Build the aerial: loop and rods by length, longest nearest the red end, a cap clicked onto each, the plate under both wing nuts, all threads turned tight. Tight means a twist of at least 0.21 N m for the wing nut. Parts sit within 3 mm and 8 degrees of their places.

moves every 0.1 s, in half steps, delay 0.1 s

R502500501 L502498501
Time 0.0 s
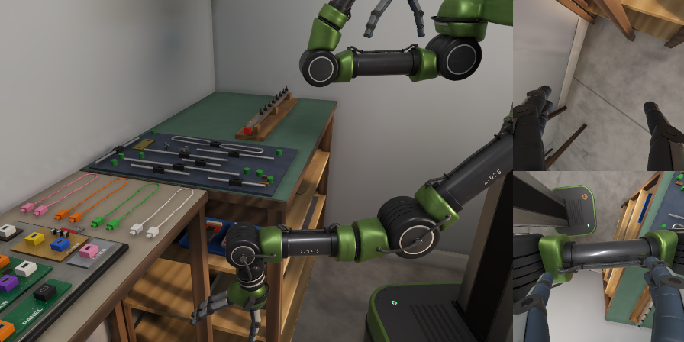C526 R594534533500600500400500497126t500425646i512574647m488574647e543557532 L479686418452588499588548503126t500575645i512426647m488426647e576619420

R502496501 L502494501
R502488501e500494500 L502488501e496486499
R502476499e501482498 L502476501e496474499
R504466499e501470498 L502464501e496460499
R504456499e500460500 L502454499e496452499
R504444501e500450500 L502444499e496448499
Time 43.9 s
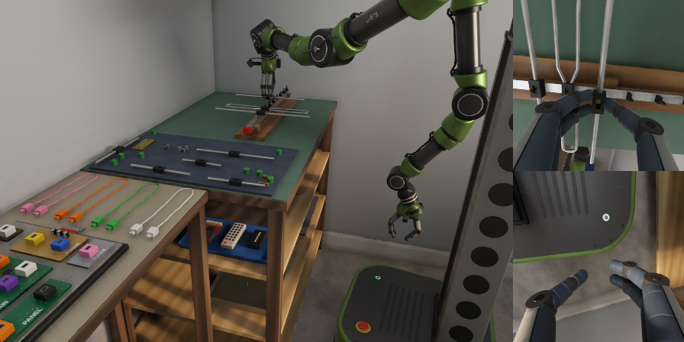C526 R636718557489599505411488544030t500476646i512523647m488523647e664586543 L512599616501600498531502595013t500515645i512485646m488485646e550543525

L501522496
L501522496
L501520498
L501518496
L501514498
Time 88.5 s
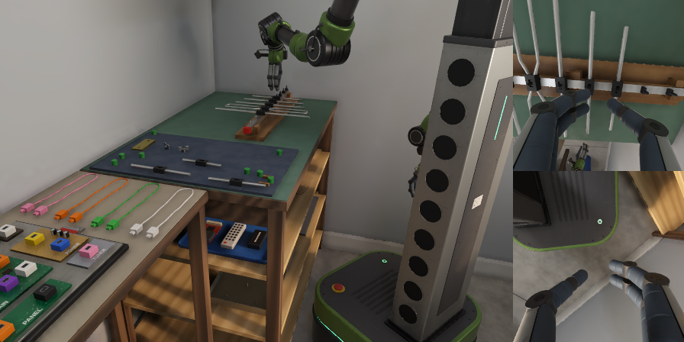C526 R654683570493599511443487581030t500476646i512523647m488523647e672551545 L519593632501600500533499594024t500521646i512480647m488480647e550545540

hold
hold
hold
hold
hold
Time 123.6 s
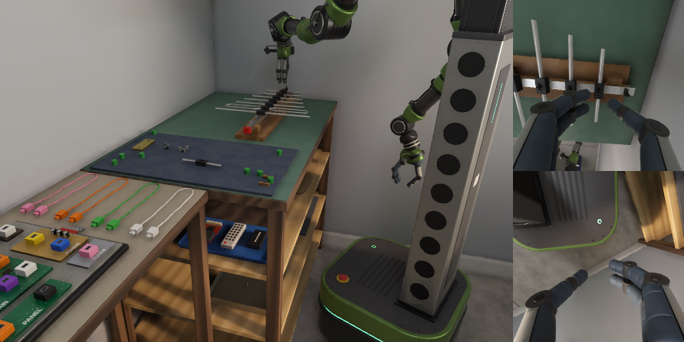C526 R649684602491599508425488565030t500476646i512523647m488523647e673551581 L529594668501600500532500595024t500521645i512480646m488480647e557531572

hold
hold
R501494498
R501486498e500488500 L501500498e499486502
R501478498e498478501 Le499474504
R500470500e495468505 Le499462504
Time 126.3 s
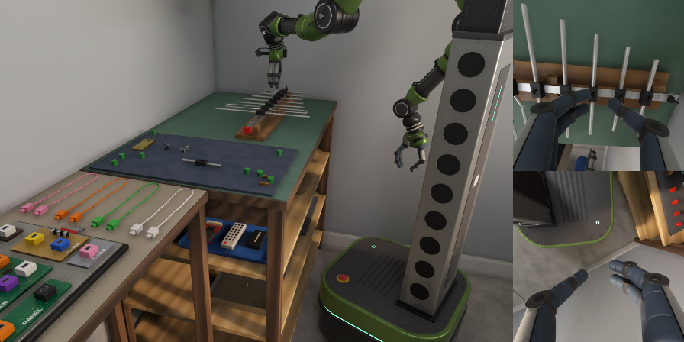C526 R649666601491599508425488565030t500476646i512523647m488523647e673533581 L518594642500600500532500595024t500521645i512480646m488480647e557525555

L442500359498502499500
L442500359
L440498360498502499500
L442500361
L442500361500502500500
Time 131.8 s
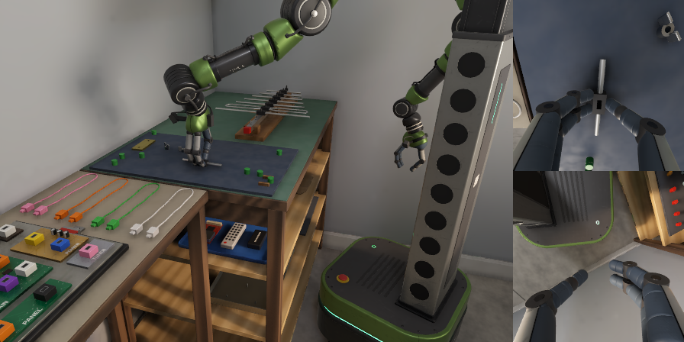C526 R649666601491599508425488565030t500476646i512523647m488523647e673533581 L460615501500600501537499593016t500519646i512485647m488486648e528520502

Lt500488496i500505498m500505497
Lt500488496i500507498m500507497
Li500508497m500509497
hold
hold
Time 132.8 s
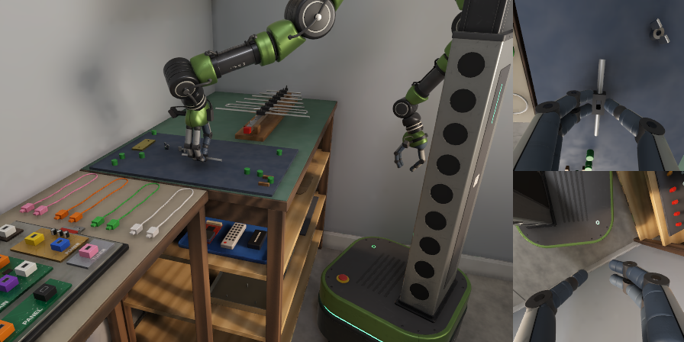C526 R649666601491599508425488565030t500476646i512523647m488523647e673533581 L460610501500600501537499593013t500516645i512485646m488486647e531522503

L524404550
L538424582
L550452610
L556478626500498500500
L558492633500498500500
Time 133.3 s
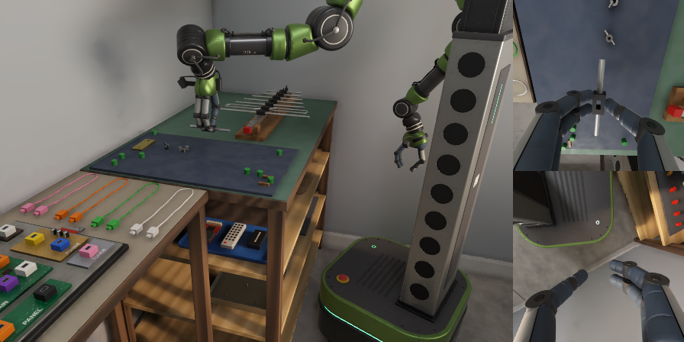C526 R649666601491599508425488565030t500476646i512523647m488523647e673533581 L466594517500600500537500593013t500516645i512485646m488486647e544529509

L558498633
L559500631
L559500631
L559500631502498501500
L557500631
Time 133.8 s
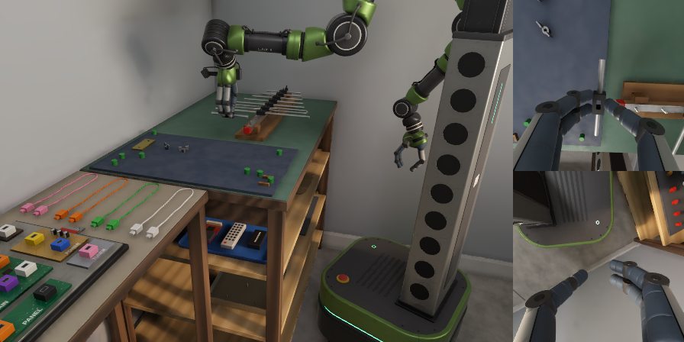C526 R649666601491599508425488565030t500476646i512523647m488523647e673533581 L479594547500600499536501593013t500516645i512485646m488486647e557534517

L557498631
L557500631
L556500626500498500500
L551500615
L544498599
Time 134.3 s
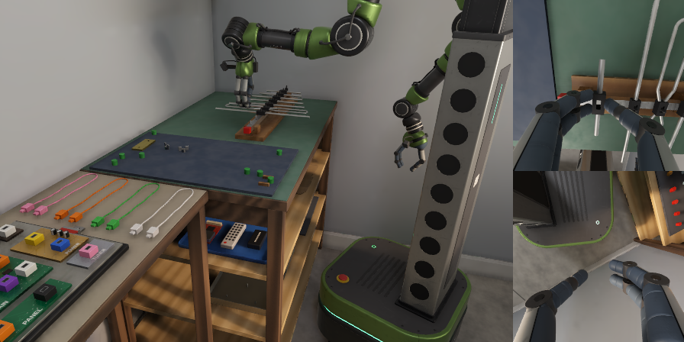C526 R649666601491599508425488565030t500476646i512523647m488523647e673533581 L491594577500600499535501594013t500516645i512485646m488486647e563535523

L534498577
L525498554
L515498531
hold
hold
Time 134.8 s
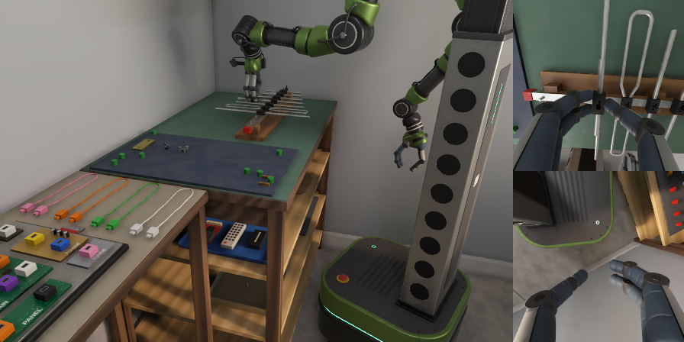C526 R649666602491599508425488565030t500476646i512523647m488523647e673533581 L497594591500600499534501594013t500516645i512485646m488486647e563534527

hold
L501498498502500501500
hold
hold
R500502500
R500508500e500508500 Le500508500
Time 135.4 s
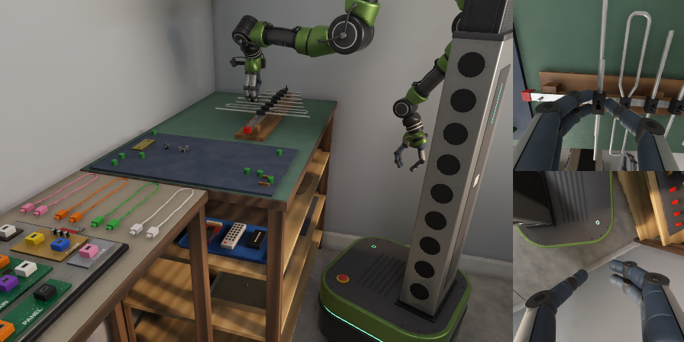C526 R649666601491599508425488565030t500476646i512523647m488523647e673533581 L497594592500600500534500594013t500516645i512485646m488486647e563534527

R500514500e500514500 Le500514500
R502518499e502520499 Le500522500
R502522499e502524499 Le500524500
R502526499e502528499 Le500528500
R500532500e500532500 L502496499e498532501
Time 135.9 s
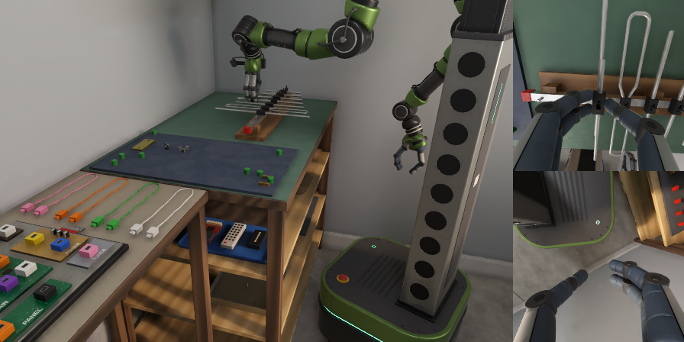C526 R649669602491599508425488565030t500476646i512523647m488523647e672537581 L497594592499600500534500594013t500516645i512485646m488486647e563538527

R500536500e500536500 Le498536501
R500540500e500540500 Le498540501
R501542498e502544499 Le495542503
R501544498e502546499 Le495546505
R502546499e502548499 Le493546504
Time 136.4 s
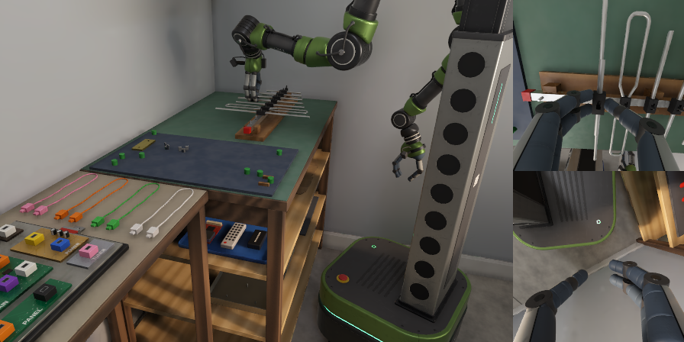C526 R649678602491599508425488565030t500476646i512523647m488523647e672545581 L497594592499600500535500594013t500516645i512485646m488486647e562546527

R502550499e498550499 Le492546506
R502552499e498550501 Le490546506
R500554500e497550503 Le490546506
R500554500e497552503 Lt500491497i500509497m500510496e490546508
R500554500e497552503 Le488546507
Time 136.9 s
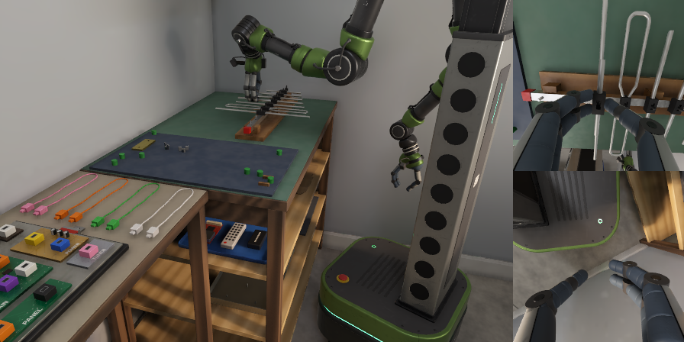C526 R649689601491599508425488565030t500476646i512523647m488523647e672556581 L497594592499600500535500594013t500516645i512485646m488486647e561557528

R500552500e497552503 Le487546509
R500552500e498550501 Le487546509
R500550500e498550501 Le485544510
R502550499e500550500 Le485544510
R502548499e502548499 Le485544510
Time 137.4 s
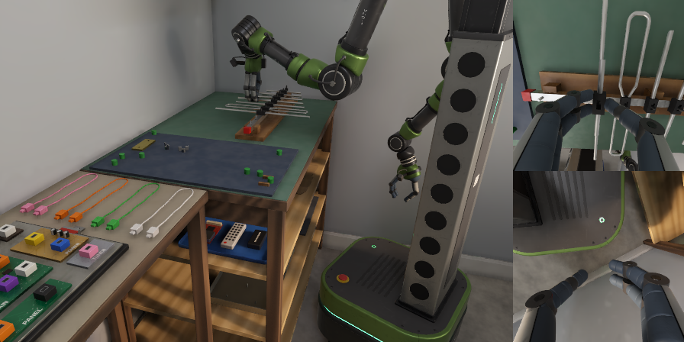C526 R649702602491599508425488565030t500476646i512523647m488523647e671568582 L497594592499600500534500594013t500516645i512486646m488486647e558567529

R501544498e505548497 Le483544510
R500540500e508546494 Le482542512
R500538500e508544492 Le482540512
R502534501e505540495 L502500499e485534510
R501530498e502532499 L501500498e485528509
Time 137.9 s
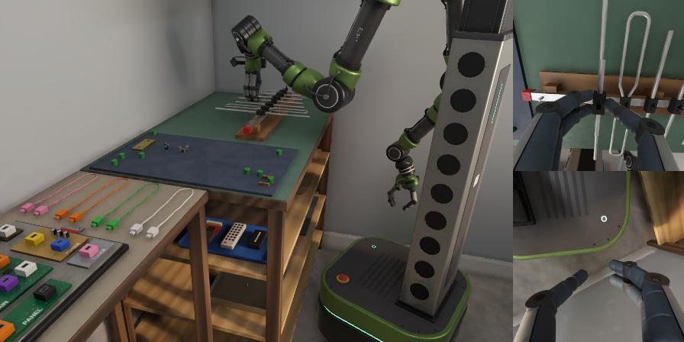C526 R649712602491599508425488565030t500476646i512523647m488523647e672579581 L497594592499600500535500594013t500516645i512486646m488486647e555577532

R502526499e500526500 L501500498e488522507
R500522500e499522502 Le490518506
R500518500e498518499
R500512500e499512502
hold
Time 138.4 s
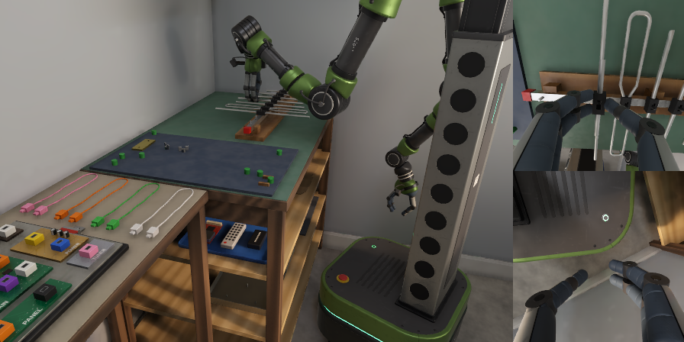C526 R649717602491599508425488565030t500476646i512523647m488523647e673585581 L497594591500600500534500594013t500516645i512486646m488486647e553582533

hold
hold
L507500512
L513500528
L524498552
L532498575
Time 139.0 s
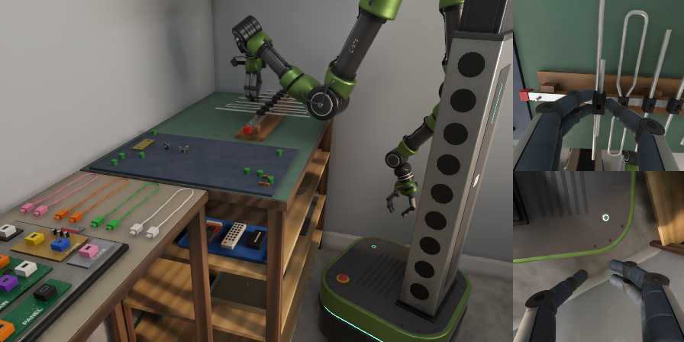C526 R649718602491599508425488565030t500476646i512523647m488523647e673586581 L498594593500600500535500594013t500516645i512486646m488486647e552583534

L544500600
L551500619501498498500
L556498633
L559498636
L561498638502498501500
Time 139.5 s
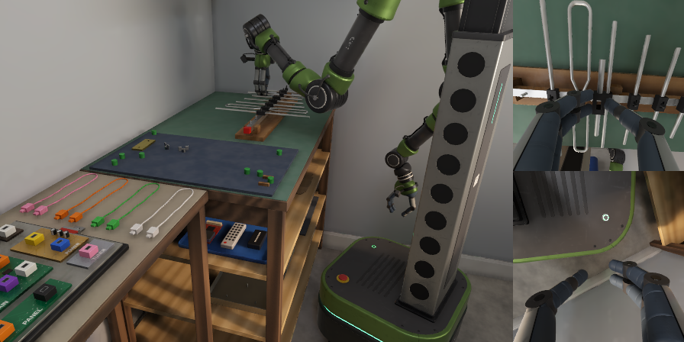C526 R649718602491599508425488565030t500476646i512523647m488523647e673586581 L507594616500600499534501594013t500516645i512486646m488486647e552579545

L561498638
L559498638
L559498638502498501500
L559498638
L557498637504498499500
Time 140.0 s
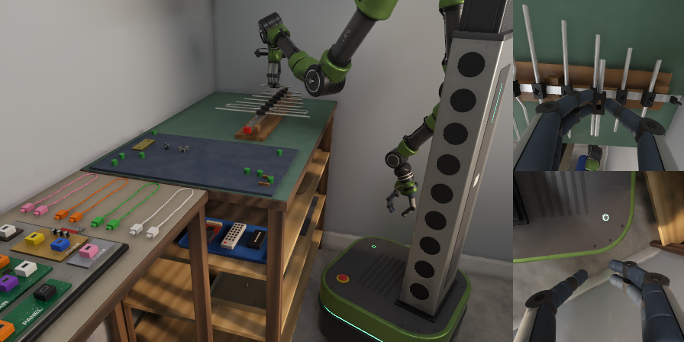C526 R649718602491599508425488565030t500476646i512523647m488523647e673586581 L520594648500600499533501594013t500516645i512486646m488486647e553571563

L555498630
R501500498 L551500619
L542508594502498501500
L528518565
L514522535
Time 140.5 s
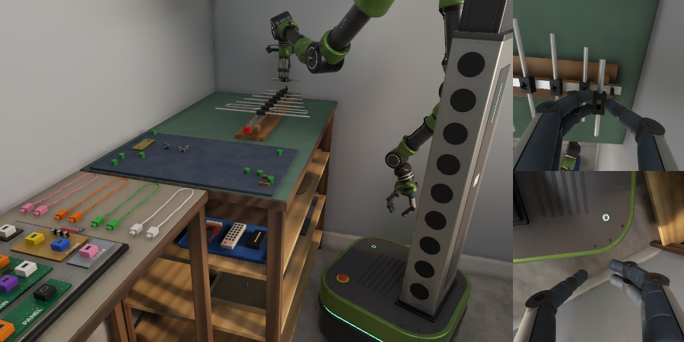C526 R649718602491599508425488565030t500476646i512523647m488523647e673586581 L532594677501600500532500595013t500516645i512486646m488486647e556557581

L503520513
hold
hold
hold
hold
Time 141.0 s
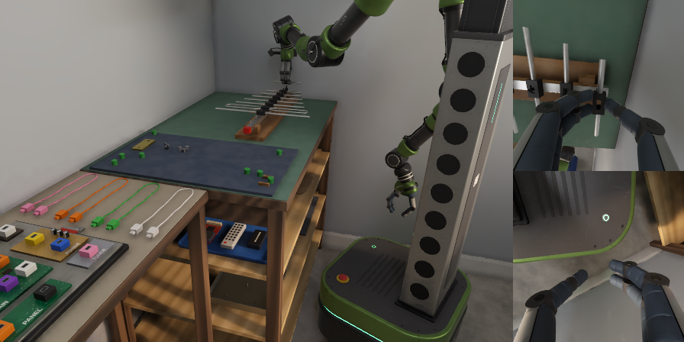C526 R649718602491599508425488565030t500476646i512523647m488523647e673586581 L534598682501600500531500595013t500516645i512486646m488486647e556554584

hold
L501500496
L498500493
hold
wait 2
L499502498498502499500
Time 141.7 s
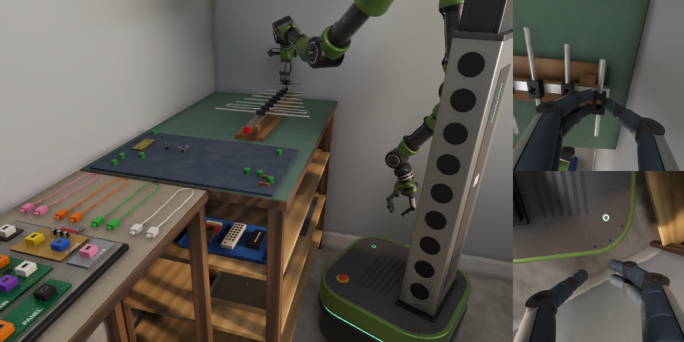C526 R649718602491599508425488565030t500476646i512523647m488523647e673586581 L534599681501600500531500595013t500516645i512486646m488486647e556554583

L499508498498504501500
L499514498498504501500
L501518498
L501518498
L501518498
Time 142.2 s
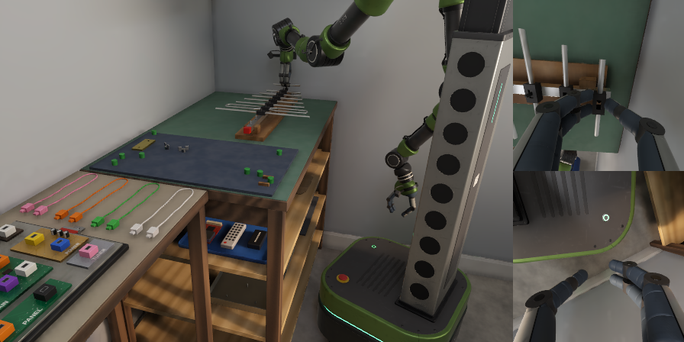C526 R649718602491599508425488565030t500476646i512523647m488523647e673586581 L533601681500600499533501594013t500516645i512486646m488486647e556554584

L501518498
L501516498
L501512498m500508497
L501508498
hold
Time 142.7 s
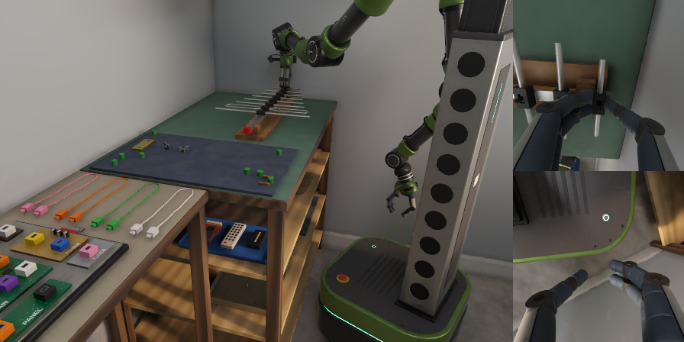C526 R649718602491599508425488565030t500476646i512523647m488523647e673586581 L533605681500600499533501594013t500516645i512486646m488486647e556554584

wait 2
Lt500495498i500504498m500504498
Lt500499500i500501500m500501500
Lt500502500i500499500m500499500
Lt500503500i500497500m500497500
Lt500503500i500496500m500496500
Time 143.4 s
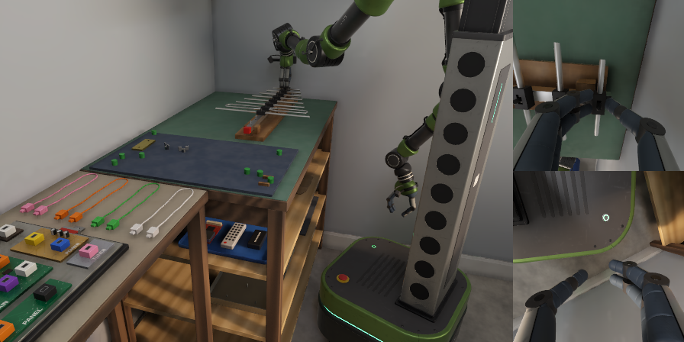C526 R649718602491599508425488565030t500476646i512523647m488523647e673586581 L533606681500600499533501594016t500517645i512485647m488485647e556554584

Lm500497500
Lm500497500
hold
L501496496t500501500i500499500
hold
L501492496
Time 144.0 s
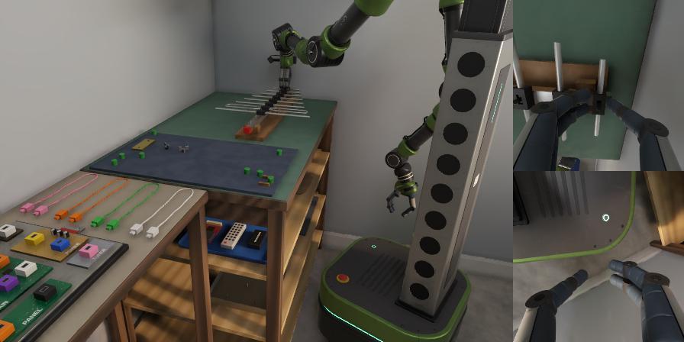C526 R649718602491599508425488565030t500476646i512523647m488523647e673586581 L533606681500600499533501594023t500521645i512480647m488480647e556554584

L501486498
L497472495
L496454491
L485444469500498500500t500498500i500502500m500502500
L471446437500494500500t500495499i500504499m500505499
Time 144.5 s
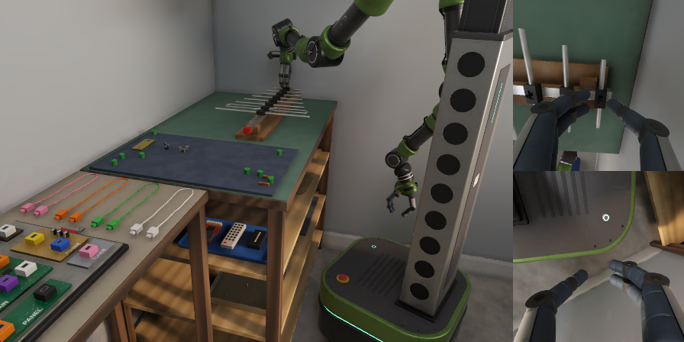C526 R649718602491599508425488565030t500476646i512523647m488523647e673586581 L533600680500600499533501594024t500521645i512480647m488480647e556554584

L453462403500490500500t500498500i500502500m500502500
L440478381500486500500
L433492369500484500500m500499500
L432498364498484499500
L433500362498482499500
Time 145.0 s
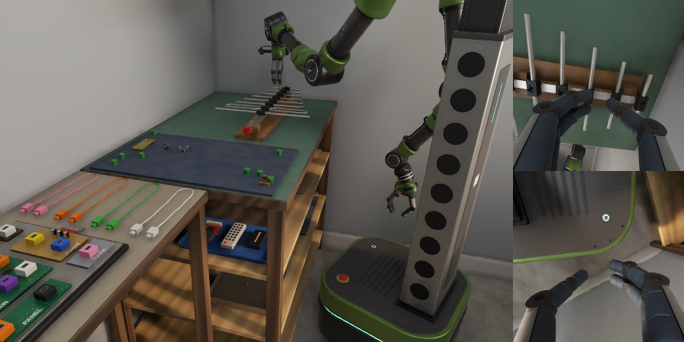C526 R649718601491599508425488565030t500476646i512523647m488523647e673586581 L521594657500600500524500597019t500519645i512482647m488483647e554566570

L432500364498482499500
L433500362498480499500
L435500363498480499500
L440500360500478500500
L444500359499478502500
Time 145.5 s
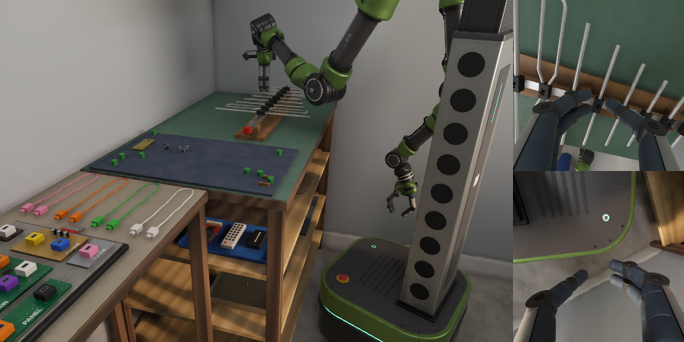C526 R649718601491599508425488565030t500476646i512523647m488523647e673586581 L506594627500600500510500600019t500519645i512482647m488482646e552577551

L451500357499478502500
L457500356498476499500
L464500354498474499500
L470500354498474499500
L477500351498474501500
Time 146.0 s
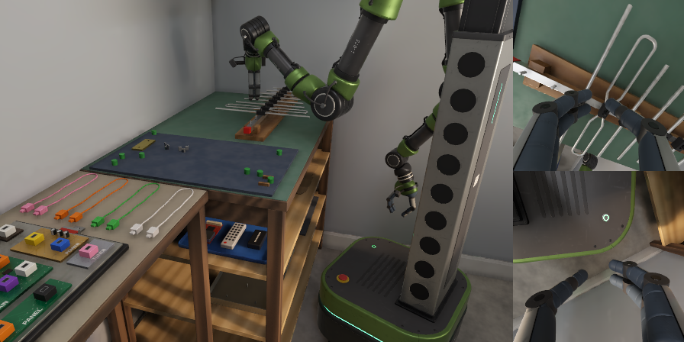C526 R649718601491599508425488565030t500476646i512523647m488523647e673586581 L496594594500600500491500600019t500519645i512482647m488482646e555583534

L483500351498472499500
L490500350498470499500
L496500350500468500500
L502500350499466502500
L507500349498464501500
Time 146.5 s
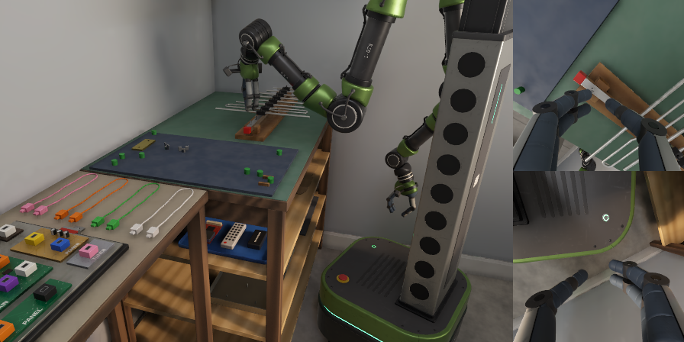C526 R649718601491599508425488565030t500476646i512523647m488523647e673586581 L493594561500600501468499595019t500519645i512482647m488482646e564587521

L512500350498462499500
L516498351498460499500
L521500350498458499500
L525500351498456499500
L527500352498454499500
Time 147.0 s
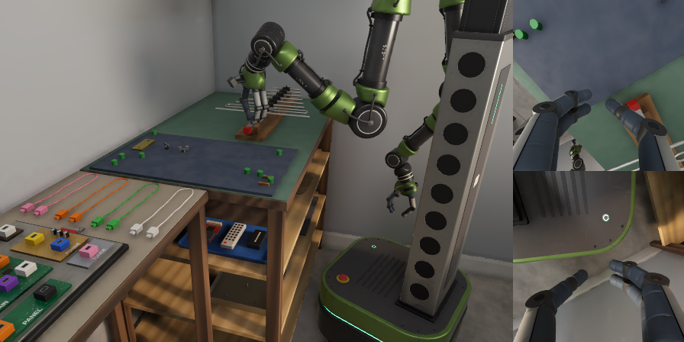C526 R649718601491599508425488565030t500476646i512523647m488523647e673586581 L496594527500600501441499581019t500519645i512482647m488482646e575589515

L527500352498452499500
L525500351498452499500
L525500351498452499500
L524506353498454499500
L524516360498458499500
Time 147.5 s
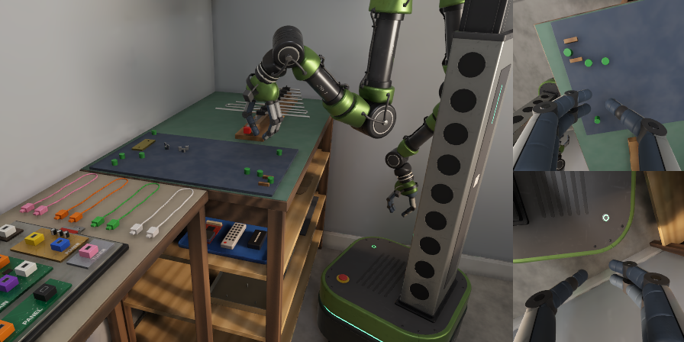C526 R649718601491599508425488565030t500476646i512523647m488523647e673586581 L502594494500600501416499554019t500519645i512482647m488482646e580589514

L520534383498466499500
L513556421496478499500
L507562456496488499500
L503552482
L502534494
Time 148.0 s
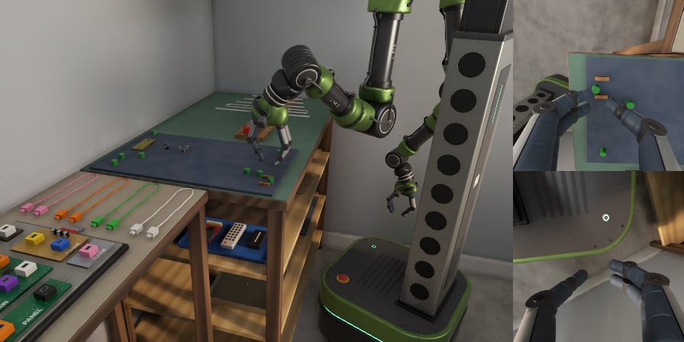C526 R649718601491599508425488565030t500476646i512523647m488523647e673586581 L506604474500600501407500536019t500519645i512482647m488482646e580589514

L500522500
L500512500
L500506500
hold
hold
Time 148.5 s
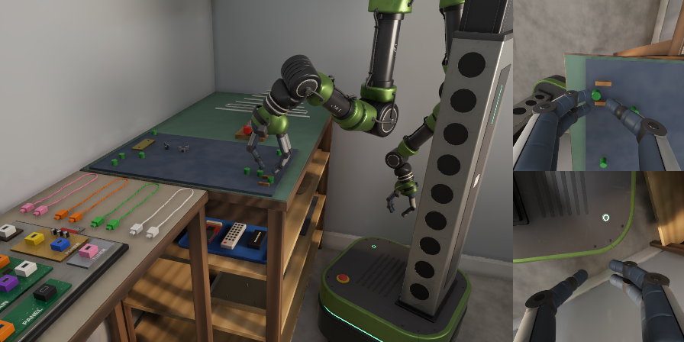C526 R649718601491599508425488565030t500476646i512523647m488523647e673586581 L506608473500600500407500536019t500519645i512482647m488482646e582589516

hold
hold
hold
L501500502
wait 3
L503506503
L505516505
L505526503501500502500
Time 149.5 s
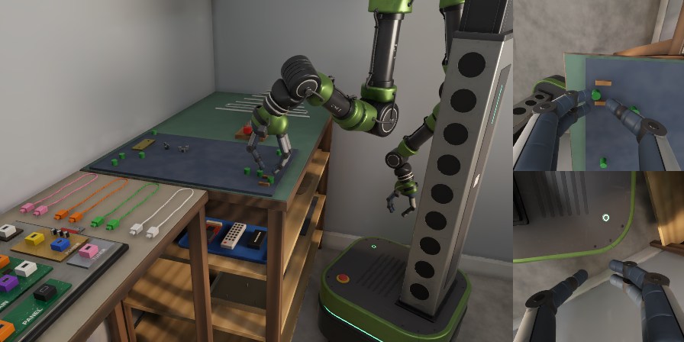C526 R649718601491599508425488565030t500476646i512523647m488523647e673586581 L506608473500600500407500536019t500519645i512482647m488482646e583589516

L501530502
L502528501
L500524500500500500500
L500518500
L500510500
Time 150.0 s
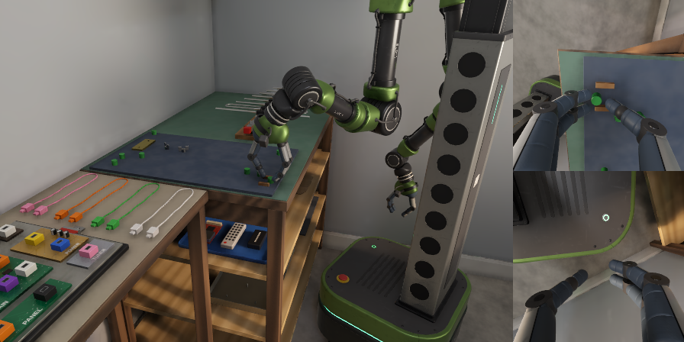C526 R649718601491599508425488565030t500476646i512523647m488523647e673586581 L507614474500600500407499536019t500519645i512482647m488482646e586589519

hold
hold
L502500501t500496500i500504500m500504500
Li500505500
L500500500t500495500i500505500m500505500
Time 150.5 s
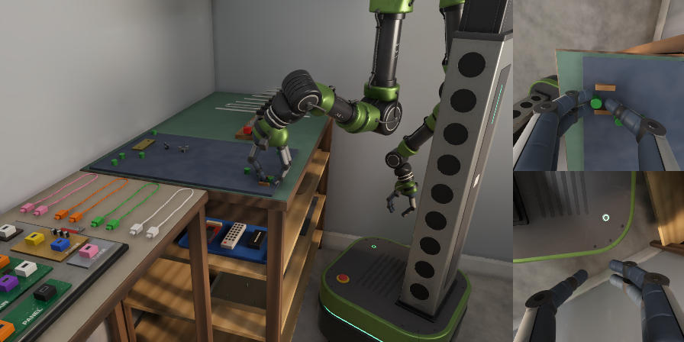C526 R649718601491599508425488565030t500476646i512523647m488523647e673586581 L507616474500600500407499536016t500517645i512484647m488484646e586589519

L500500500t500495500i500505500m500505500
Lt500495500i500505500m500505500
Lt500501500i500505500m500505500
Lt500498499i500502499m500502499
Lt500494497i500504498m500503498
Lt500490496i500505497m500505497
